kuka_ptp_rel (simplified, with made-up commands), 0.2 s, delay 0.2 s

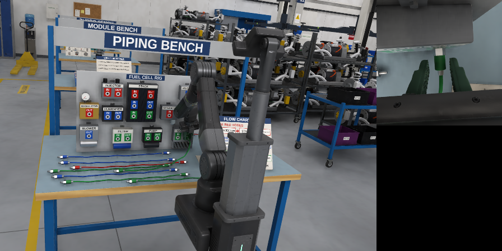R joints 1 45 83 -18 30 10, 685 -109 102, 40 -16 -90, 0 -98 17, 30. Torso joints 489. Base. Camera -1044 588 753, 89 -35 -30, -34 -94 11

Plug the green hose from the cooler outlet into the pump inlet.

PTP_REL {A1 -2.04, A2 -1.84, A3 2.00, A4 4.80, A5 -0.79, A6 -8.87}
